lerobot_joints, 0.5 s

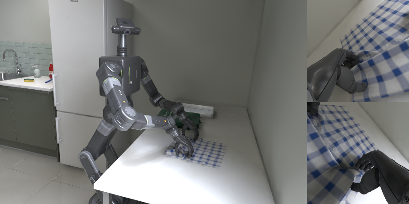R joints 49 40 -85 100 21 -54 64, 451 -125 816, 0 0 -100, 97 26 0, 46, tips 15 16 125, 21 77 126, 4 77 125, -13 77 122, -27 80 109. L joints 21 26 -47 101 8 -68 44, 448 116 816, 0 0 -100, -99 10 0, 61, tips 15 -9 124, 21 -88 125, 4 -83 125, -13 -86 122, -27 -86 109. Torso joints 392. Base. Camera 629 -1311 1450, -29 92 -26, 95 31 4
{"right_j1.pos": 49.0, "right_j2.pos": 39.9, "right_j3.pos": -84.9, "right_j4.pos": 100.1, "right_j5.pos": 21.0, "right_j6.pos": -53.7, "right_j7.pos": 63.9, "right_grip.pos": 48, "right_thumb_x.pos": 14.8, "right_thumb_y.pos": 16.0, "right_thumb_z.pos": 124.5, "right_index_x.pos": 20.7, "right_index_y.pos": 76.7, "right_index_z.pos": 125.7, "right_middle_x.pos": 3.7, "right_middle_y.pos": 76.9, "right_middle_z.pos": 124.9, "right_ring_x.pos": -12.6, "right_ring_y.pos": 77.5, "right_ring_z.pos": 121.7, "right_little_x.pos": -27.3, "right_little_y.pos": 79.8, "right_little_z.pos": 109.2, "left_j1.pos": 20.8, "left_j2.pos": 26.1, "left_j3.pos": -46.5, "left_j4.pos": 100.9, "left_j5.pos": 7.9, "left_j6.pos": -68.3, "left_j7.pos": 44.3, "left_grip.pos": 64, "left_thumb_x.pos": 14.7, "left_thumb_y.pos": -9.4, "left_thumb_z.pos": 124.0, "left_index_x.pos": 21.2, "left_index_y.pos": -87.7, "left_index_z.pos": 125.3, "left_middle_x.pos": 4.2, "left_middle_y.pos": -83.5, "left_middle_z.pos": 125.1, "left_ring_x.pos": -12.7, "left_ring_y.pos": -85.5, "left_ring_z.pos": 121.8, "left_little_x.pos": -27.3, "left_little_y.pos": -86.1, "left_little_z.pos": 109.2, "t1.pos": 391.5, "forward.pos": 0.0, "left.pos": 0.0, "turn_left.pos": 0.0}

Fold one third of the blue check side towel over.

{"right_j1.pos": 49.3, "right_j2.pos": 40.1, "right_j3.pos": -84.8, "right_j4.pos": 100.6, "right_j5.pos": 21.3, "right_j6.pos": -54.2, "right_j7.pos": 63.7, "right_grip.pos": 48, "right_thumb_x.pos": 14.9, "right_thumb_y.pos": 15.5, "right_thumb_z.pos": 124.2, "right_index_x.pos": 20.7, "right_index_y.pos": 77.1, "right_index_z.pos": 125.8, "right_middle_x.pos": 3.7, "right_middle_y.pos": 77.2, "right_middle_z.pos": 125.0, "right_ring_x.pos": -13.0, "right_ring_y.pos": 77.3, "right_ring_z.pos": 121.8, "right_little_x.pos": -27.3, "right_little_y.pos": 79.9, "right_little_z.pos": 109.2, "left_j1.pos": 21.6, "left_j2.pos": 25.9, "left_j3.pos": -46.3, "left_j4.pos": 100.3, "left_j5.pos": 8.6, "left_j6.pos": -68.5, "left_j7.pos": 43.8, "left_grip.pos": 66, "left_thumb_x.pos": 14.8, "left_thumb_y.pos": -8.4, "left_thumb_z.pos": 124.0, "left_index_x.pos": 21.1, "left_index_y.pos": -85.8, "left_index_z.pos": 125.5, "left_middle_x.pos": 3.7, "left_middle_y.pos": -87.0, "left_middle_z.pos": 125.5, "left_ring_x.pos": -12.7, "left_ring_y.pos": -85.6, "left_ring_z.pos": 121.8, "left_little_x.pos": -27.6, "left_little_y.pos": -87.9, "left_little_z.pos": 109.3, "t1.pos": 391.5, "forward.pos": 0.0, "left.pos": -0.1, "turn_left.pos": 0.0}
